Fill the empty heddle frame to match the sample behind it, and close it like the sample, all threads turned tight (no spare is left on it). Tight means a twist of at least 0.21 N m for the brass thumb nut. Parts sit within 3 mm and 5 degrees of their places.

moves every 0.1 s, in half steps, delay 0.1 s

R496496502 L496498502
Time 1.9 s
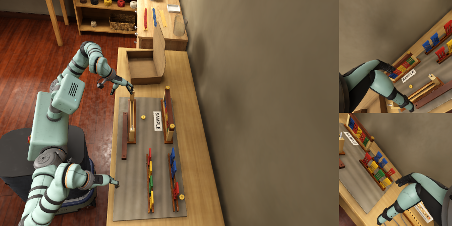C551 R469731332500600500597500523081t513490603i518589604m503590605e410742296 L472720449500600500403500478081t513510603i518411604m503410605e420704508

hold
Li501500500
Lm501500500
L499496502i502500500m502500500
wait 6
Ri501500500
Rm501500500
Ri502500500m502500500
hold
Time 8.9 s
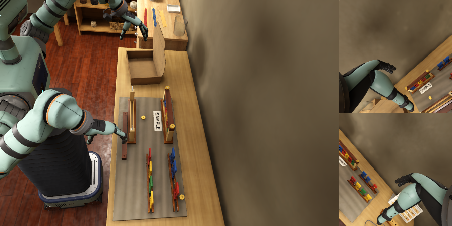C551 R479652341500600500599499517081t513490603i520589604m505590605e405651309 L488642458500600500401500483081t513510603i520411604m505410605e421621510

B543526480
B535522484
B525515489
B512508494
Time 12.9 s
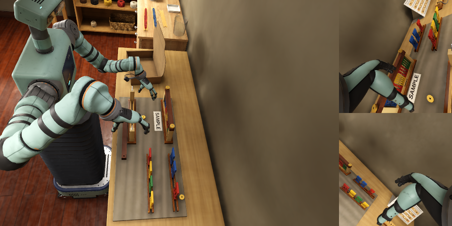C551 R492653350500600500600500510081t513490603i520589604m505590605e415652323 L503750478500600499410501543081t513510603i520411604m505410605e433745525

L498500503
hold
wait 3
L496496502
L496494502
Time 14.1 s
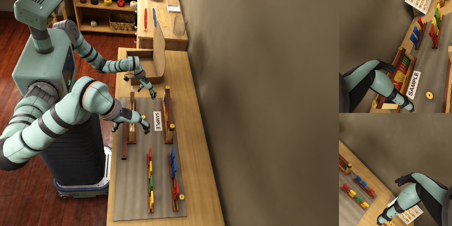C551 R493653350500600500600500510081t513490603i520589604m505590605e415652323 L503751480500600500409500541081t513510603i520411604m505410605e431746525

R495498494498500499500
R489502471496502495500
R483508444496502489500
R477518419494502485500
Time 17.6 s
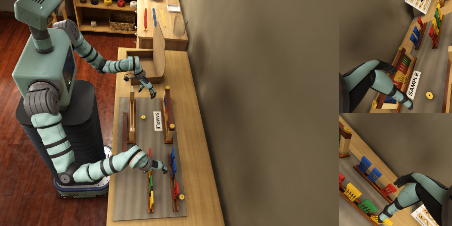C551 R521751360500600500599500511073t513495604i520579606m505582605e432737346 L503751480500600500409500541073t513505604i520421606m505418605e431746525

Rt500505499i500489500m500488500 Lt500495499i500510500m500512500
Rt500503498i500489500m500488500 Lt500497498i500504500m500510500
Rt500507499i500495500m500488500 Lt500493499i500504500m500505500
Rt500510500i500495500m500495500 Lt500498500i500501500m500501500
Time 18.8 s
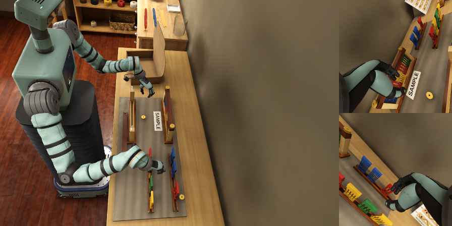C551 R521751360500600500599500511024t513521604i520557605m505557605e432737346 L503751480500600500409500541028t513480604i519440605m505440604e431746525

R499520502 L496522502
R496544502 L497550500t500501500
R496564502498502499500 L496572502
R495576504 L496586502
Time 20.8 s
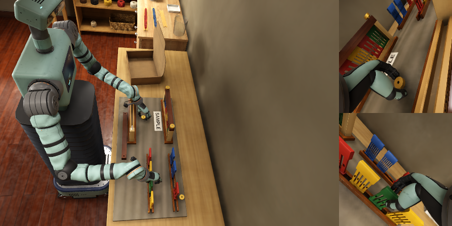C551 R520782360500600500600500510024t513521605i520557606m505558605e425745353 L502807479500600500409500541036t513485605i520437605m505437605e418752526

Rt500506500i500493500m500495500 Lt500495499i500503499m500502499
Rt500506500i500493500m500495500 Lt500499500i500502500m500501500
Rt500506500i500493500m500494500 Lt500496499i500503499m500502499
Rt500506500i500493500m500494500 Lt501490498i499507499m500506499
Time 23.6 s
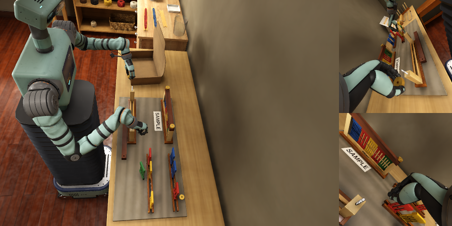C551 R500770426500600499600500510000t511538603i519538604m505544604e423755380 L472759526500600500439500579020t513477604i520445605m506444605e395737563

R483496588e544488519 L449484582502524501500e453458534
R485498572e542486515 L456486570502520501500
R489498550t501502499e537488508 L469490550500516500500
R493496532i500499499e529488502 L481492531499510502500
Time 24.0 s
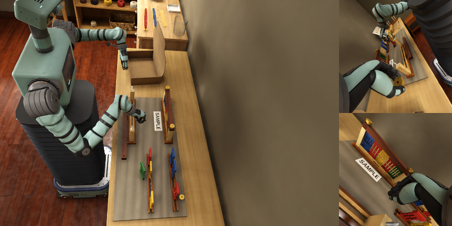C551 R496770445500600499600500510000t512537604i520541605m505545605e432752385 L462757542501600500454500589020t513477604i520445605m506444605e384728570

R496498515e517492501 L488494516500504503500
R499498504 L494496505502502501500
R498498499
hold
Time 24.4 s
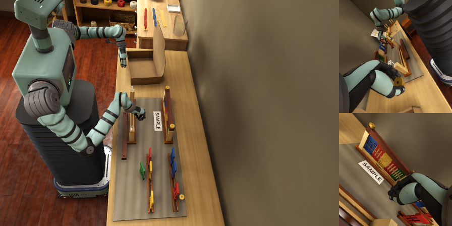C551 R496770448500600499600500510000t512537603i521542605m505545605e436751385 L460756546500600500457500590020t513477604i520445605m506444605e381726572

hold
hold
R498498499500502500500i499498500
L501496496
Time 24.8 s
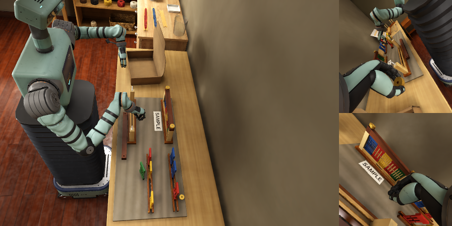C551 R495770448500600500600500510000t512537603i521542605m505545605e436751386 L459756546500600500457500590020t513477604i520445605m506444605e381726572

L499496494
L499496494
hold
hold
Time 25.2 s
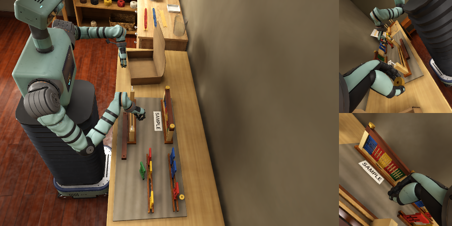C551 R495770449500600499600500509000t512537603i520541605m505545605e436751386 L460756545500600500457500590020t513477604i520445605m506444605e382726572

hold
hold
Rt501499500i500501500m500501500
Rt501492501i500505500m500507500
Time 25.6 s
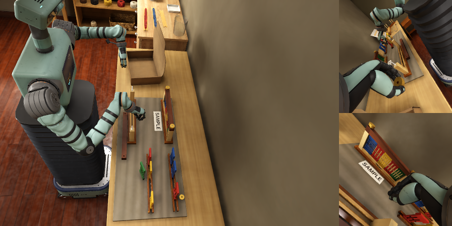C551 R495770449500600499600500509000t512537604i520541605m505545605e436751386 L460756545500600500457500590020t513477604i520445605m506444605e382726572

Rt501486501i500514501m500512500
Rt501486501i501515501m500511500
Ri500513499
hold
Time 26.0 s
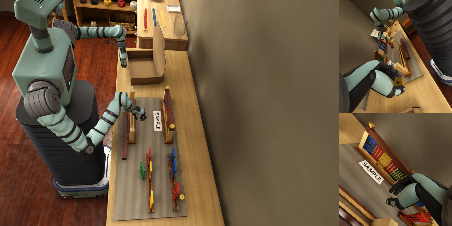C551 R495770449500600500600500509018t513524605i520553606m505556605e436751386 L460756545500600500457500590020t513477604i520445605m506444605e382726572

hold
hold
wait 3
R498496496
R499482492e510496490
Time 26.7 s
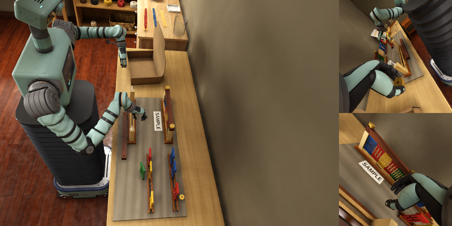C551 R495770449500600499600500509024t513521605i520558605m505557605e436751386 L460756545500600500457500590020t513477604i520445605m506444605e382726572

R499464484501498498500e514494488
R504472462500494500500e505494471
R507490439500492500500e497490445
R511502417500488500500
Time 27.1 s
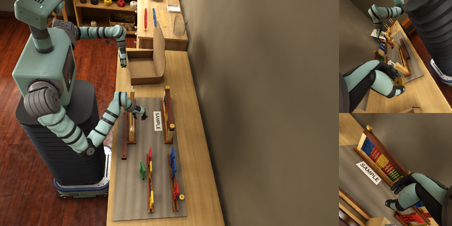C551 R496765446500600500599500510024t513521605i520558605m505557605e438750382 L460756545500600500457500590020t513477604i520445605m506444605e382726572

R513508399500486500500
R513510391500486500500
R513508391500486500500
R513508391500486500500
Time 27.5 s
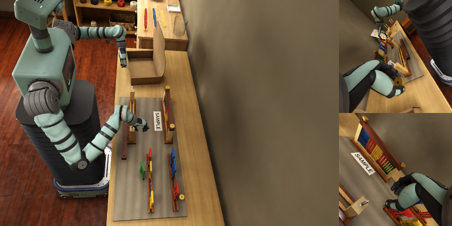C551 R500767424500600500598500521024t513521605i520558605m505557605e435745361 L460756545500600500457500590020t513477604i520445605m506444605e382726572

R513510391500484500500
R514510394500484500500
R512508396500486500500
R512508406500488500500
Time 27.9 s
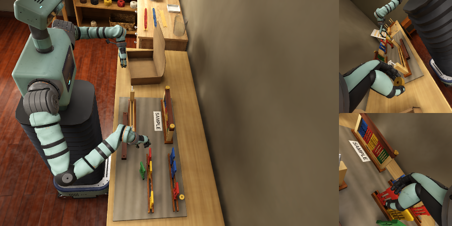C551 R503769403500600500595500531024t513521605i520558605m505557605e428734342 L460756545500600500457500590020t513477604i520445605m506444605e382726572

R511506417500490500500
R507504439500492500500
R504502462500494500500
R503500480
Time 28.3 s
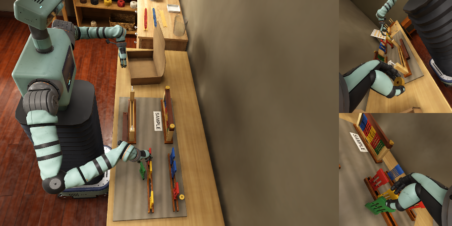C551 R507771382500600500591500540024t513521605i520558605m505557605e424725332 L460756545500600500457500590020t513477604i520445605m506444605e382726572

R499498492
R498498499500500500500
hold
hold
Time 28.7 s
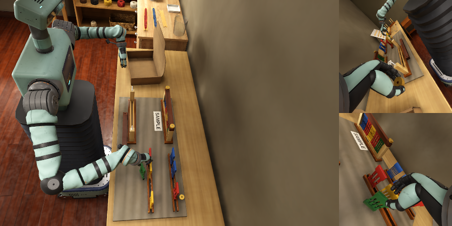C551 R507772379500600500591500542024t513521605i520558605m505557605e423724331 L460756545500600500457500590020t513477604i520445605m506444605e382726572

hold
hold
R498498499
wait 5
R498500499
R498512499
R500528500
R500534500
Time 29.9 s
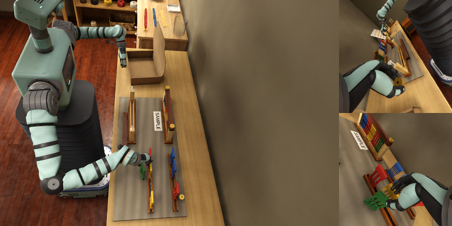C551 R507773379500600500591500542024t513521605i520558605m505557605e423725331 L460756545500600500457500590020t513477604i520445605m506444605e382726572

R498532499 Lt502485496m499509497
R498526499
R498516499
R498508499
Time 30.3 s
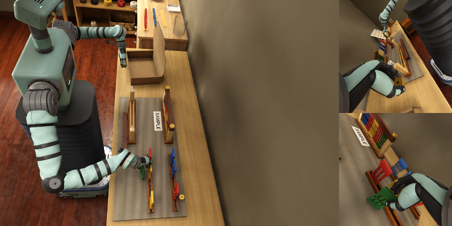C551 R507780379500600500591500542024t513521605i520558605m505557605e423728334 L460756545500600500457500590020t514477604i520445605m505444605e382726572

hold
R499498502
hold
hold
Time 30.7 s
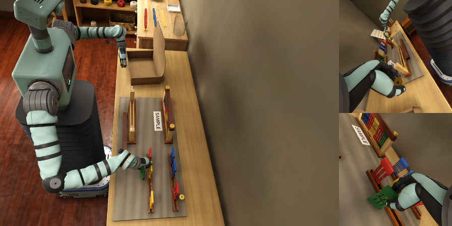C551 R507782379500600500591500542024t513521605i520558605m505557605e422729334 L460756545500600500457500590020t514477604i520445605m505445605e382726572

Lt499485496m500507497
Rt500504500i500497500m500498500
Rt500507500i500495500m500495500
Ri500495500
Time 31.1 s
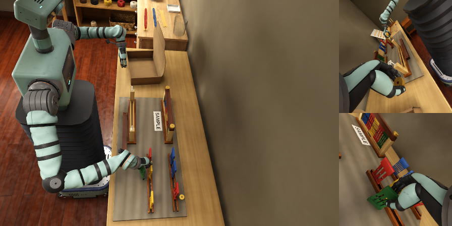C551 R507782379500600500591500542023t513521605i520557605m505557605e422729334 L460756545500600500457500590020t514477604i520445605m505445605e382726572

Rt500506500i500495500m500495500
Rt500505500i500495500m500495500
R498498499t500505500i500494500m500495500
Rt500506500i500494500m500495500
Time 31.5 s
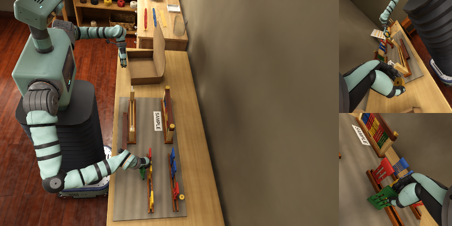C551 R507782379500600500591500542010t513529605i520551606m505551605e422729334 L460756545500600500457500590020t513477604i520445605m505444605e382726572

Rt500504498i500498499m500499499
Rt501510496i499496498m500497498
Rt502516493i498494497m500494497
R500494500t502517493i498492497m499493496
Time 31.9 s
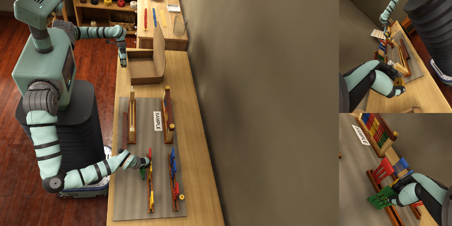C551 R507782379500600500591500542007t513530605i520549606m505549605e422729334 L460756545500600500457500590020t513477604i520445605m505444605e382726572

R498472499m499492497
R499450502
R496442512500502500500
R495446526500504500500t501515494
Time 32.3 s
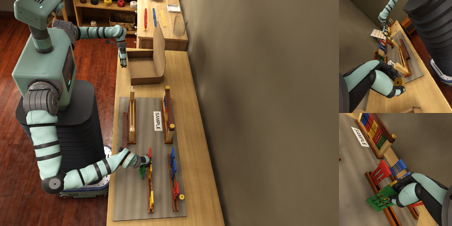C551 R507777379500600500591500542005t513532604i520549605m505549605e423726333 L460756545500600500457500590020t513477604i520445605m505444605e382726572

R491466551500506500500
R489486573500510500500
R487496589500512500500
R484498599500514500500
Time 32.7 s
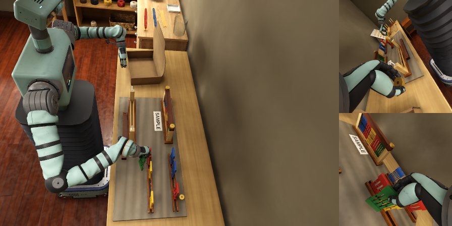C551 R505770390500600500593500537005t513532604i520549605m505549605e426728335 L460756545500600500457500590020t513477604i520445605m505444605e382726572

R483496603500514500500e525558572
R483496603501514498500
R483498601501514498500
R483496601500514500500
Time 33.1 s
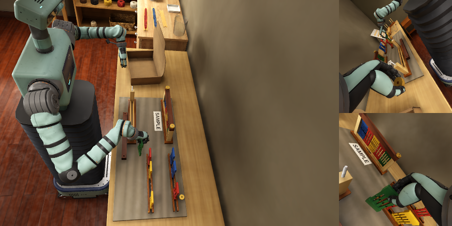C551 R502770412500600500596500526005t513532604i520549605m505549605e431740351 L460756545500600500457500590020t513477604i520445605m505444605e382726572

R483496601502512501500
R484498596500512500500
R485498585500512500500
R486496570500510500500
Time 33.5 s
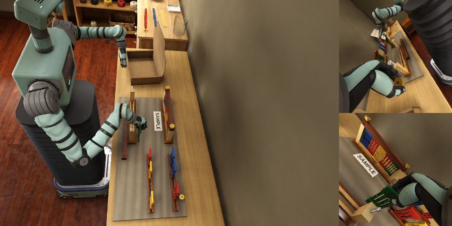C551 R498770435500600500599500516005t513532604i520549605m505549605e435749372 L460756545500600500457500590020t513477604i520445605m505444605e382726572

R490496548501506498500e509506547
R495496529501504498500e508502526
R496498515e502500517
Re501500506
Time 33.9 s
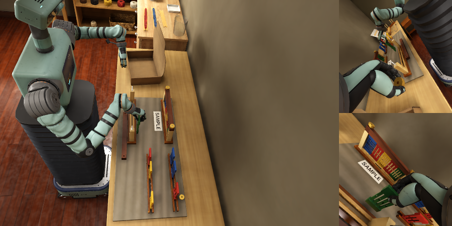C551 R496770447501600500599499511005t513532604i520549605m505549605e436751384 L460756545500600500457500590020t513477604i520445605m505444605e382726572

hold
hold
hold
hold
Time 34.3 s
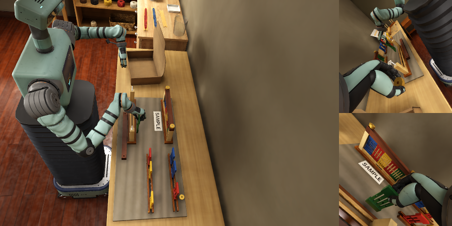C551 R496770448501600500599499510005t513532604i520549605m505549605e436751385 L460756545500600500457500590020t513477604i520445605m505444605e382726572

hold
R498498496
Rt501515495i498491497m500492496
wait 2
R478498496500502497500
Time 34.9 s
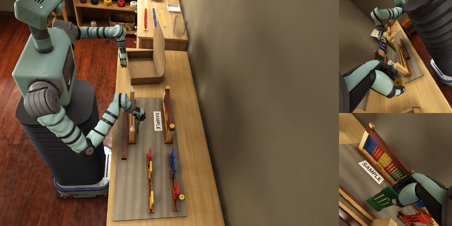C551 R496770448501600500599499510005t513531604i520549605m505549605e436751384 L460756545500600500457500590020t513477604i520445605m505444605e382726572

R458498495501502493500
R452498496499500492500
R458500495498500493500
R472508496501500496500
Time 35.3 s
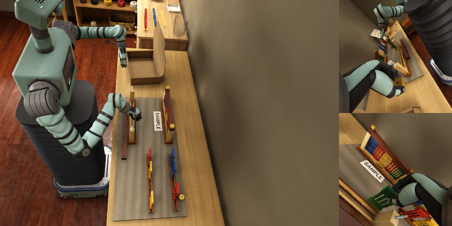C551 R489770447505600500599495510005t513531605i519548606m506549605e430753383 L460756545500600500457500590020t513477604i520445605m505444605e382726572

R488514499501500498500
R498518496e503496487
R499522494
R500520487
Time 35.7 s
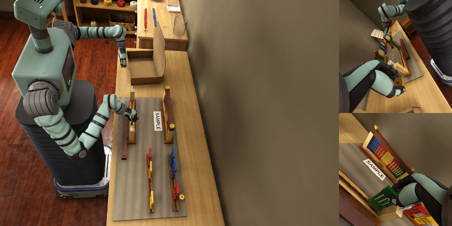C551 R485773447507600500599493509005t513531605i519548606m506549605e428753380 L460756545500600500457500590020t513477604i520445605m505444605e382726572

R499518484
R500514487
R500512490
R499508494
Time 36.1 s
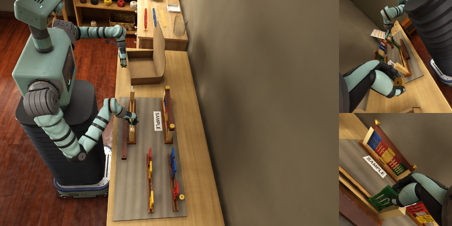C551 R486778444507600500599493509005t513531605i519548606m506549605e428753376 L460756545500600500457500590020t513477604i520445605m505444605e382726572

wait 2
Rt501512496i499494498m499494497
Rt500504499i500498499m500498499
Rt500499500i500501500m500501500
Rt500499500i500501500m500501500
Rt500498500i500502500m500502500
